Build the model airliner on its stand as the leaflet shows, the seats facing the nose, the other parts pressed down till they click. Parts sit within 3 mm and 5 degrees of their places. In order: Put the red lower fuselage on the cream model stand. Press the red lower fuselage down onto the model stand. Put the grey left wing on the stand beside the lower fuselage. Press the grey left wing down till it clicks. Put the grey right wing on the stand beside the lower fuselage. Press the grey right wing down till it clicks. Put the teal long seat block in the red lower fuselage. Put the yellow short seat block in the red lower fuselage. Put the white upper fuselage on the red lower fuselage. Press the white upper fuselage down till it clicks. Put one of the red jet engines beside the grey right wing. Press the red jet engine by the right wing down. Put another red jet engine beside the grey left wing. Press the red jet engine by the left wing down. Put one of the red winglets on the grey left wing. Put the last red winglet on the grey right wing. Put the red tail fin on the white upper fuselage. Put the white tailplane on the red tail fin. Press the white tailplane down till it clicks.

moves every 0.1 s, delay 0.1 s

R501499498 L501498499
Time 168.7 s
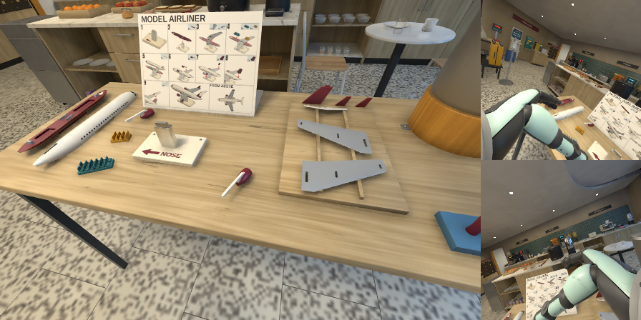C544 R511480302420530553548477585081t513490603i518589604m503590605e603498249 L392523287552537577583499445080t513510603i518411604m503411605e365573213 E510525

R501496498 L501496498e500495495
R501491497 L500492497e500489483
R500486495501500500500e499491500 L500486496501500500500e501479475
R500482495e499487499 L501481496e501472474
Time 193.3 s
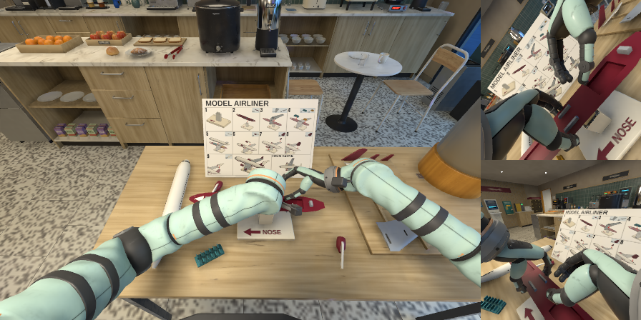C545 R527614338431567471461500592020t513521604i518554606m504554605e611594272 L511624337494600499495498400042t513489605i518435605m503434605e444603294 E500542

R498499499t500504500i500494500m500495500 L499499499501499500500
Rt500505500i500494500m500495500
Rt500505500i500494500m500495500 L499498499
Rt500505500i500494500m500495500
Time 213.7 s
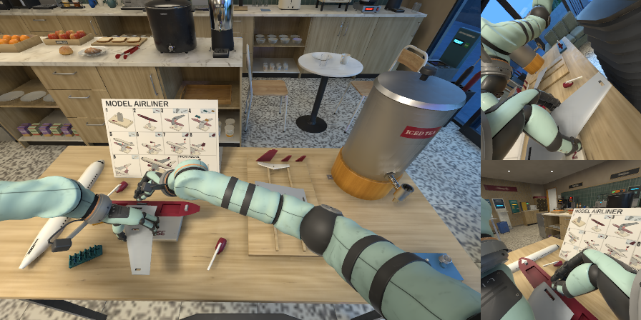C545 R429614334433567469458500591000t512536604i519542605m503541605e538593301 L432627314499600494405497470056t513495605i518425605m503427605e370540269 E500542

R499503498e500494504 L501503499
R499503498e499496503 L501501500
R499503497500500501500e498498500 L501500500
R498503497e497500499 L501501499
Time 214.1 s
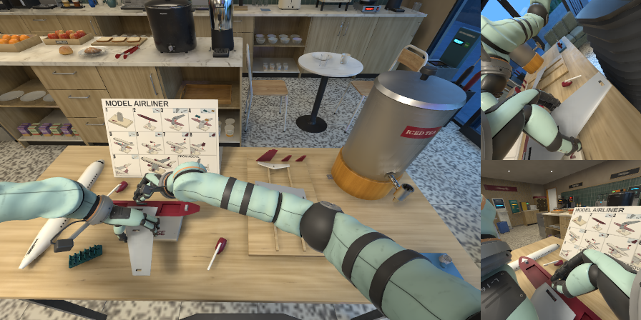C545 R428616334433567469458500591000t512536604i519542605m503541605e538591302 L432629314499600493405497470056t513495605i518425605m503427605e370541270 E500542

R498503497e496498500 L501501499t500484499
R499504497e497497501 L501502499
R500501498e498497501 L501500499
hold
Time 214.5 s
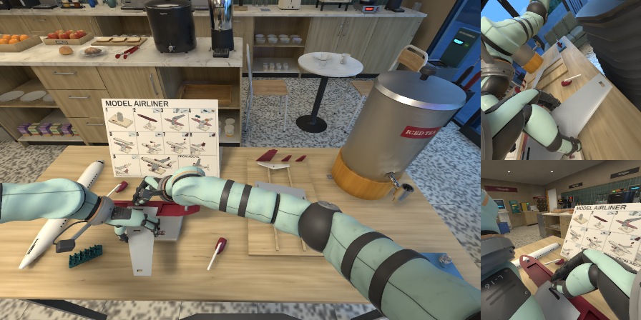C545 R427618333432567469458500591000t512536604i519542605m503541605e537591302 L432630314499600493405497470056t513495605i518425605m503427605e370542271 E500542

hold
hold
L501494499
Rt500502499 L501491499499500500500
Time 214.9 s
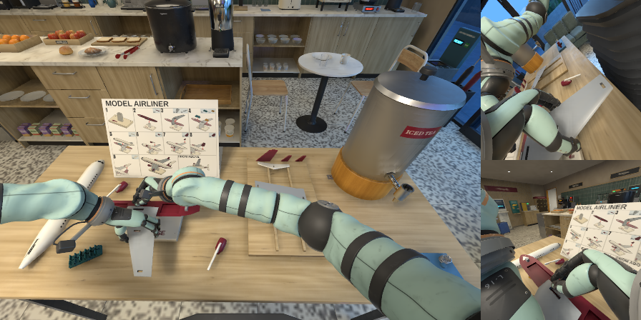C545 R427618333432567469458500591000t512536604i519542605m503541605e537591302 L432630314499600493405497470056t512495604i518425605m503427605e370541270 E500542

L501493499496499499500
L501497499494498499500
L501498499496499499500
hold
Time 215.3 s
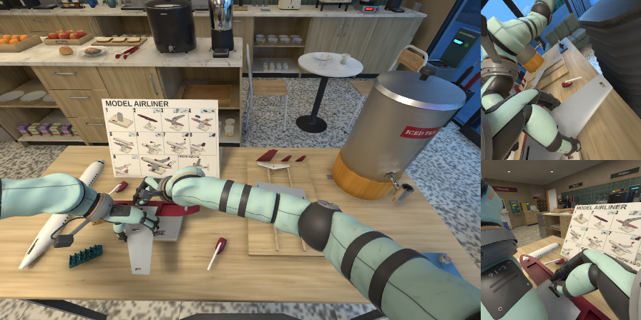C545 R427618333432567469458500591000t512536603i519542605m503541605e537591302 L432628314501599487405497469056t512495604i518425605m503427605e370541271 E500542

hold
L501499498501500501500
L502499497502499501500
L502499498501499501500
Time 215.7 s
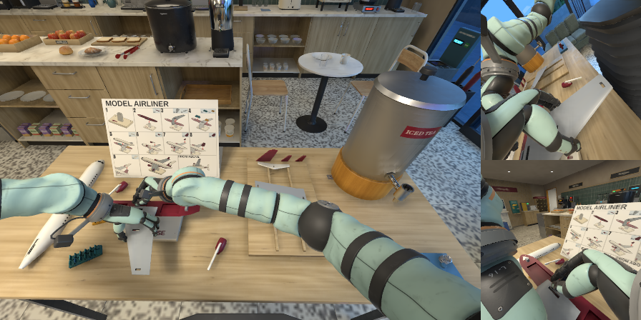C545 R427618333432567469458500591000t512536603i519542605m503541605e537591302 L432628314501599488405497468056t512495604i518425605m503427605e370541270 E500542

L501500499
L501501500
L501501500
L501501499
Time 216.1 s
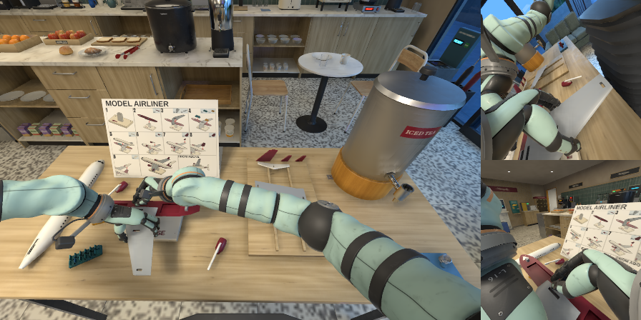C545 R427618333432567469458500591000t512536603i519542605m503541605e537591302 L432629314500599488405496468056t512495604i518425605m503427605e370542271 E500542

L501502498t502485499
hold
hold
hold
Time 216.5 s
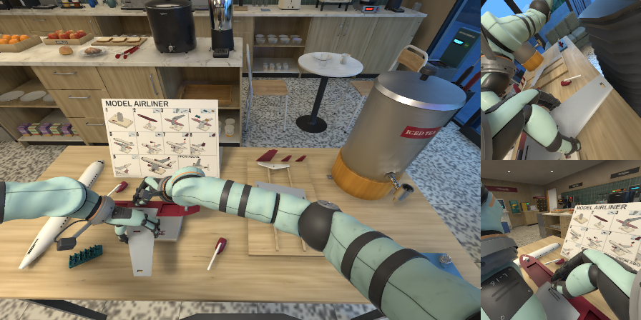C545 R427618333432567469458500591000t512536603i519542605m503541605e537591302 L432630314500599488405496468056t512494604i518425605m503427605e371542271 E500542

R494506495e493497500
R489514493e487495499
R493513495e490495499
R499508498e496496501
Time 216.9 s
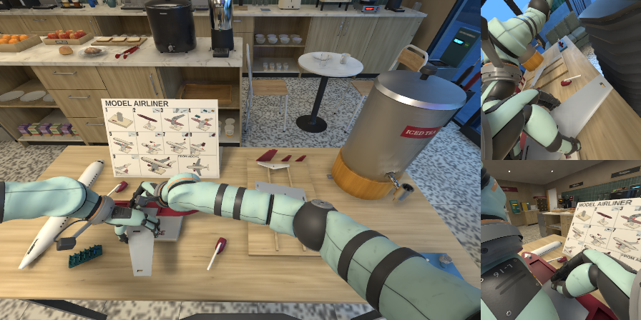C545 R424623331432567469458500591000t512536603i519542605m503541605e535590301 L432630314500599488405496468056t512494604i518425605m503427605e370542271 E500542

R501506499e497497501
R502506499e497497501 L502499499
R502508499e497497501
R502510499e497498501
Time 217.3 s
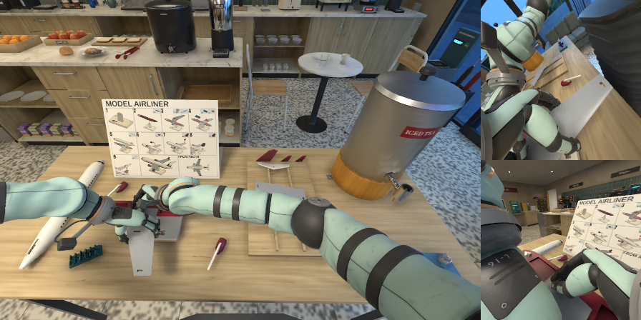C545 R423625332432566469458500591000t512535603i519542605m504540604e534588302 L432631314500599488405496468055t512494604i518425605m503427605e370542272 E500542

R502510498i499497499e497498501
R502508498e498497501 Lt504485500
R503502498e499493504
R504494499t501503499e502489507
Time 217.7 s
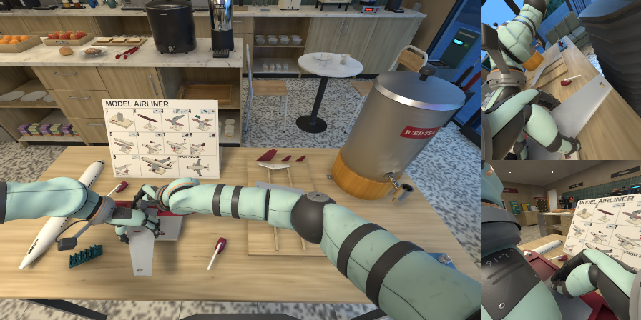C545 R423625332432566469458500591000t512535603i518542605m504540603e533586304 L432631314500599488405496468056t512494604i518425605m503427605e370542272 E500542

R508484501e508488509 L501497499
R513475503e514486511 L501496499
R515474504e515486511
R512477503e512487509 L501495498
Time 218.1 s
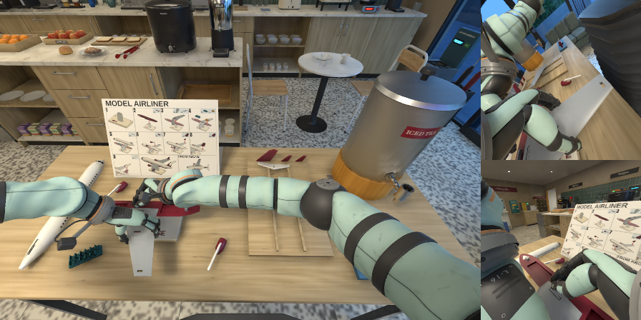C545 R428617333432567469459500591000t512535603i518542605m503541605e539579308 L432630314500599488405496468056t513495605i518425605m504427605e371542271 E500542

R507486501e506492505
Re501496502 L501496499
hold
hold
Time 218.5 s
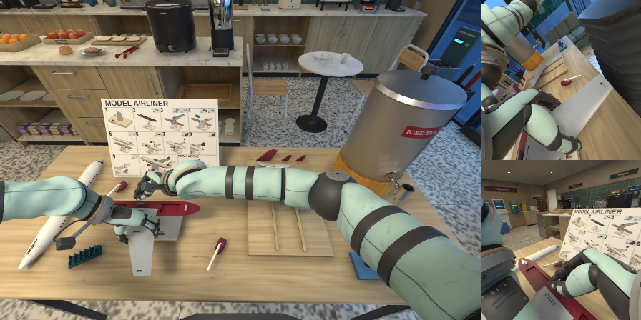C545 R429614334432567469458500591000t512535603i518542605m503541605e541577309 L432630313500599488405496468056t513495605i518425605m503427605e371542271 E500542

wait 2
Rt500502499
R501499497
Ri500498499
R502498498i500498500
hold
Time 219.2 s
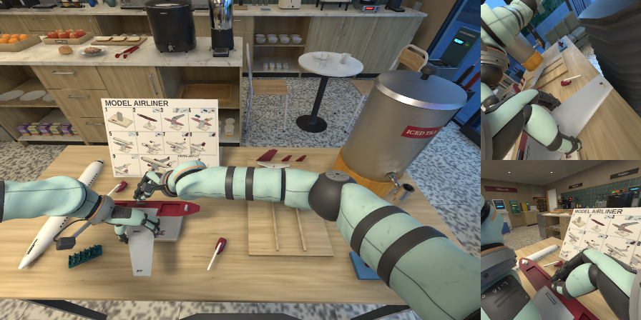C545 R429614333432567469458500591000t512535603i518542605m503541605e541577309 L432630314500599488405496468056t513495605i518424605m503427605e371542271 E500542

hold
Lt501493500i499506500m500502500
Lt500499500i500500501m500501500
Lt500501500i500499500m500499500
Lt500501500i500499500m500498500
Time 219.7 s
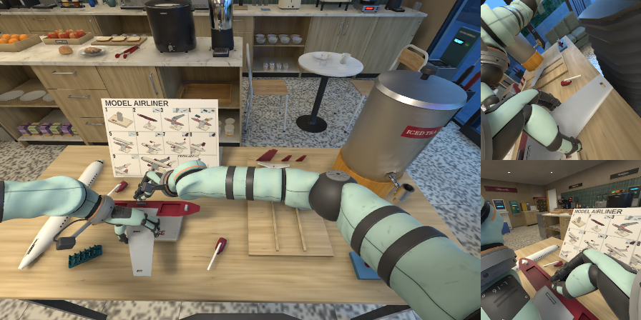C545 R430614333432567469458500591000t512535603i519542605m503541605e541577309 L432630314500599488405496468059t513496605i518423605m503426606e371542271 E500542

Lt500502500i500499500m500498500
Lt500502500i500498500m500498500
Lt500509500i500492500m500490500
Rt501503500 Lt500510499i500492500m500487499
